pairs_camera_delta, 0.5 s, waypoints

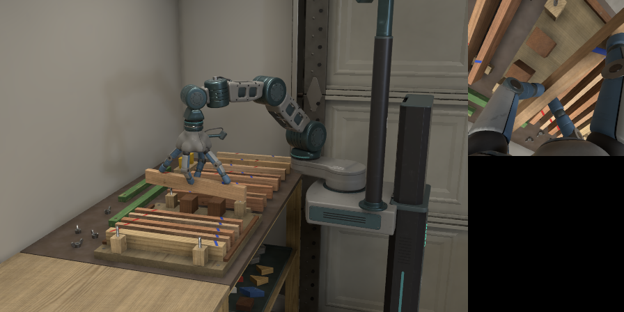R -128 70 1635, -2 96 29, -43 26 -87, 14, tips 0 -16 156, 118 0 143, 0 17 157, -118 0 143. Base. Camera 679, -1 -96 -27

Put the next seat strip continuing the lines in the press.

position x=-7 y=+80 z=-4 rotation rx=+0.0 ry=-6.4 rz=-1.1 grip=-14 thumb thumb_x=+0 thumb_y=+23 thumb_z=-14 index index_x=-6 index_y=+0 index_z=+4 middle middle_x=+0 middle_y=-38 middle_z=-29 ring ring_x=+6 ring_y=+0 ring_z=+5 | base forward=+0 left=+0 turn_left=+0.0
